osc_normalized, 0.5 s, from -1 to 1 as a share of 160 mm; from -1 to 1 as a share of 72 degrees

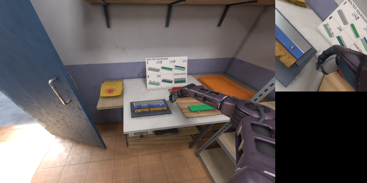R 609 -349 55, -1 0 -100, 99 11 0, 6, tips 13 29 104, 20 49 105, 5 46 105, -9 35 47, -18 35 43. Base. Camera 136 -16 556, 78 -11 -62, -14 -99 0

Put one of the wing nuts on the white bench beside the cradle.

[0.009, -0.041, -0.208, 0.002, -0.004, -0.077, 1.00, 0.001, -0.004, 0.000, -0.002, -0.007, 0.001, 0.004, 0.000, 0.003, 0.000, 0.000, 0.000, 0.000, 0.000, 0.000, 0.000, 0.000, 0.000]
